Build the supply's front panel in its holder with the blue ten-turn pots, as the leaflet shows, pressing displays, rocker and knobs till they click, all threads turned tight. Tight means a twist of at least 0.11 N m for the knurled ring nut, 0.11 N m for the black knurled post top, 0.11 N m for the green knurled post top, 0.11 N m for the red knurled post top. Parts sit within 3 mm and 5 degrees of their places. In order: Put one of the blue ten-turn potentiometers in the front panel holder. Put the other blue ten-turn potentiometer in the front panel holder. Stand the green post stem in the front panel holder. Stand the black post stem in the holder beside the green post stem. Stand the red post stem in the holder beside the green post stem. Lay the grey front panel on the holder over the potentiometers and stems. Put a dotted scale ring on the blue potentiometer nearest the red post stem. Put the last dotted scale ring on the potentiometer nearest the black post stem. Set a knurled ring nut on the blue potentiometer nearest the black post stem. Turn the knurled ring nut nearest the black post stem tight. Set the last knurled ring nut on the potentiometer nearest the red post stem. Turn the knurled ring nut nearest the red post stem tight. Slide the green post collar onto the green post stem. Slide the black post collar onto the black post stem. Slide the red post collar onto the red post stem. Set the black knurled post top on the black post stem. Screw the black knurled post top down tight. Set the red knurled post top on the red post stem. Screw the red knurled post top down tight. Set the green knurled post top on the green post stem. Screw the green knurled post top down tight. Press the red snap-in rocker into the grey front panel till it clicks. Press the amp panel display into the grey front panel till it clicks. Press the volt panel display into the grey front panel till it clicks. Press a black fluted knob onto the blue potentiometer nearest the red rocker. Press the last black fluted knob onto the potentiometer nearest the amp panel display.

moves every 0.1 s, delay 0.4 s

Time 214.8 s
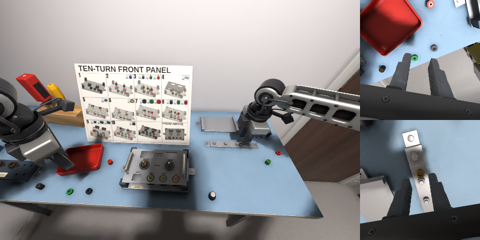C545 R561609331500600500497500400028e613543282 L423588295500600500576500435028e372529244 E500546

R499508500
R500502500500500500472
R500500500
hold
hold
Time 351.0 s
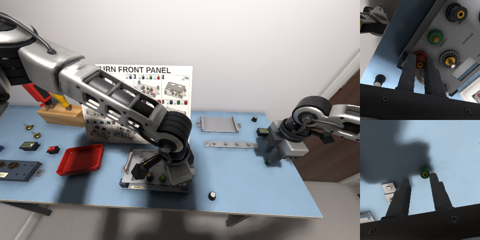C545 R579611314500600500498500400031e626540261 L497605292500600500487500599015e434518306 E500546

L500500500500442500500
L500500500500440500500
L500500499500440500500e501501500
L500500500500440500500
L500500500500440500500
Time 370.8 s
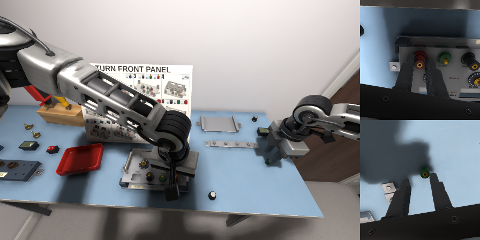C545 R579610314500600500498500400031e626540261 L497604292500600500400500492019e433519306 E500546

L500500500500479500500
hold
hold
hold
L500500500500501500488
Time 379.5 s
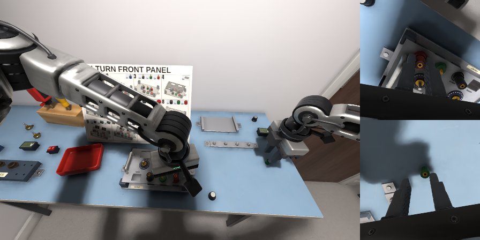C545 R579610314500600500498500400031e626540261 L497605292500600500400500500014e432521306 E500546

L500500500500526500500
L500500500500510500500
hold
hold
L500500500500500500510
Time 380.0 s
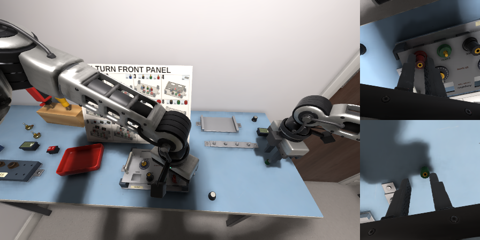C545 R579610314500600500498500400031e626540261 L497605292500600500419500559015e432520306 E500546

L500500500500500500505
hold
hold
hold
hold
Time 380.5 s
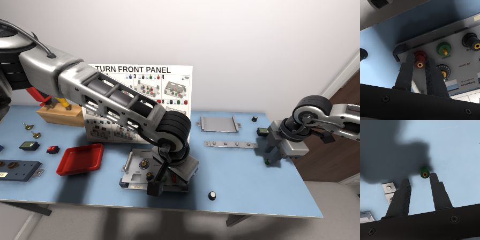C545 R579610314500600500498500400031e626540261 L497605292500600500420500560019e432520306 E500546

hold
hold
L500500500500500500487
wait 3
L500500500500509500500e503496499
L500499500500527500500
L500499500500540500500
L500499500500544500500
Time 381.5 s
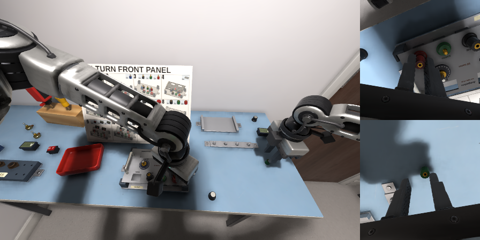C545 R579610314500600500498500400031e626540261 L497605292500600500420500560014e432520306 E500546

L500500500500545500500
L500500500500545500500
L500500500501535500510
L500500500501517501504e505495500
L500500500500492501500
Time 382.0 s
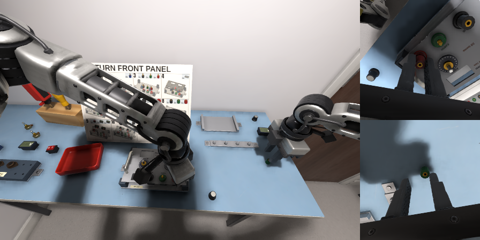C545 R579609314500600501498501400031e626540261 L497604292500600499474501597015e433518306 E500546

L500500500500465500500
L500500500500449500500
L500500500500445500500
L500500500501444500500
L500500500501444500500e501500500
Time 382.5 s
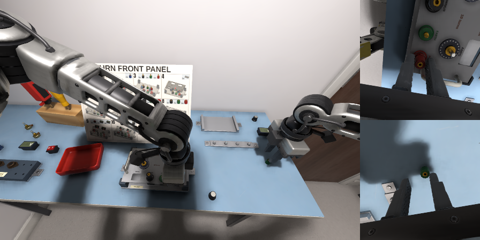C545 R579610314500600500498500400031e626540261 L497604292500600500492500600019e433518306 E500546

L500500500500444499500
L500500500500444499500
L500500500500444500500
L500500500500444500500e501500500
L500500500500444500500
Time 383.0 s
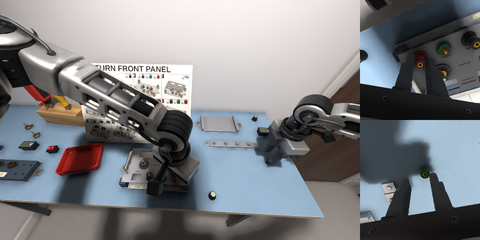C545 R579609314500600500498500400031e626540261 L497604292499600500410499544019e433519306 E500546

L500500500501445500500
L500500500501457500500
L500500499500479499500
hold
L500500500500500500500
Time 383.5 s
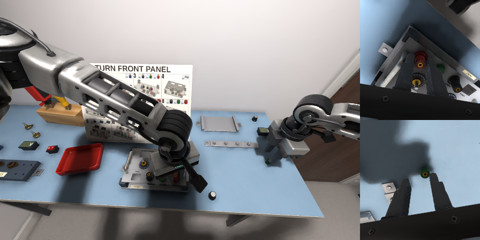C545 R579609314500600501498501400031e626540261 L497604292499600500417499444019e433520306 E500546

hold
L500500500500500500487
hold
hold
hold
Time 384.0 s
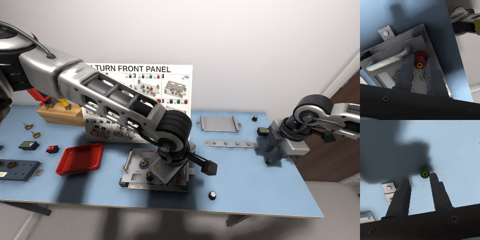C545 R579610314500600500498500400031e626540261 L497604292500600500437500423019e432521306 E500546

L500500500500511500500
L500500500500530500500
L500500500500543500500
L500500500500500500500
hold
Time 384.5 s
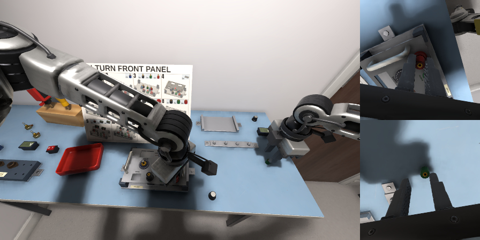C545 R579610314500600500498500400031e626540261 L497604292500600500435500424014e432521306 E500546

hold
hold
hold
L500500500500503500500
L500500500500518500500
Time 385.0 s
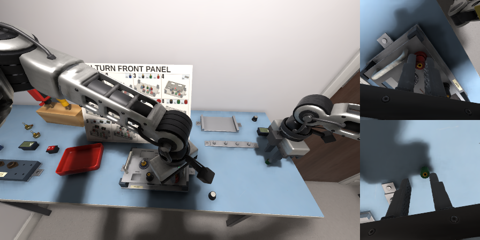C545 R579610314500600500498500400031e626540261 L497604292500600500422500437014e432521306 E500546

L500500500500535500500
L500500500500543500500e501495500
L500500500500544500500
L500500500500544500500
L500500500500544501500
L500500500500543501500
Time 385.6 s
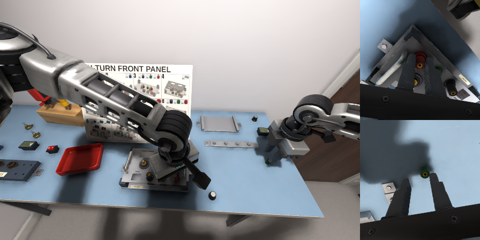C545 R579610314500600500498500400031e626540261 L497604292500600500403500474015e432521306 E500546

L500500500500541500500
L501500500500526500500
L501500500500510500500
hold
hold
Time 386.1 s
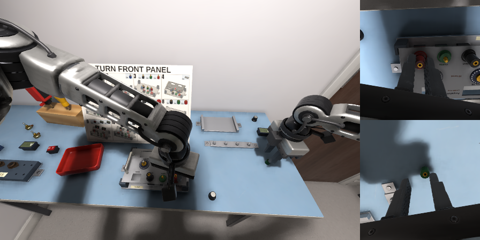C545 R579610314500600500498500400031e626540261 L497604292500600500414500551015e433520306 E500546

L500500500500500500510
L500500500500500500505
hold
hold
hold
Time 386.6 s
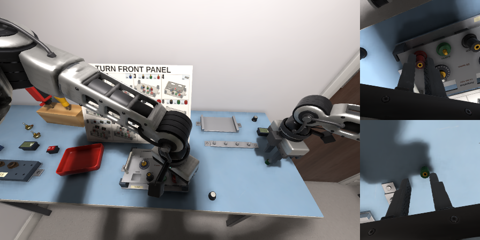C545 R579610314500600500498500400031e626540261 L497604292500600500419500558015e433520306 E500546

hold
L500500500500500500487
hold
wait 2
L500500500500510500500
L500500500500528500500
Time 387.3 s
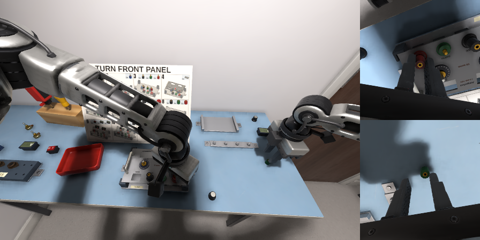C545 R579610314500600500498500400031e626540261 L497604292500600500419500558014e433520306 E500546

L500500500500541500500e504496499
L500501500500545501500
L500501499500546501500
L500500500500546500500
L500500500499536500510
L500500500499517500504
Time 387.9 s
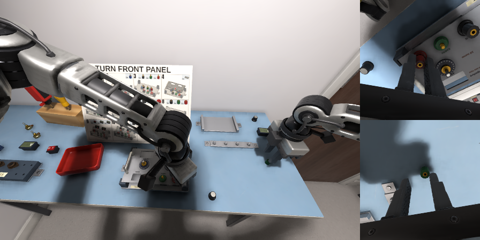C545 R579610314500600500498500400031e626540261 L497604292500600500451500587015e433518306 E500546

L500500500500492500500
L500500500500466500500
L500500500500450500500e500500500
L500500500500445500500
L500500500500445500500
